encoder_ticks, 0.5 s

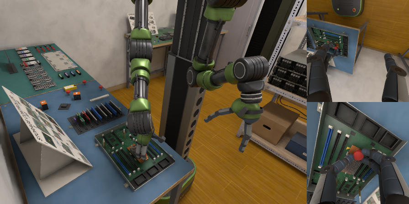R joints -48 40 34 13 -109 21, 416 190 57, 3 2 -100, 88 46 4, 15, tips 0 -16 144, 12 17 146, -12 14 146. L joints 56 -14 142 -6 -101 -146, 257 431 255, 18 -26 -95, 4 97 -25, 126, tips 0 75 145, 12 -74 147, -12 -74 147. Torso joints 777. Base. Camera 805 569 702, -61 -55 -57, -70 71 7
1498,2500,2435,2200,806,2286,15,0,-16,144,12,17,146,-12,14,146,2689,1883,3663,1985,903,386,126,0,75,145,12,-74,147,-12,-74,147,777,0,0,2048

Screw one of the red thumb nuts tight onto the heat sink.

1555,2315,2744,2505,1086,3013,0,0,-1,138,12,3,141,-12,4,142,2687,1885,3661,1984,901,387,126,0,75,145,12,-74,147,-12,-74,147,777,0,0,2048
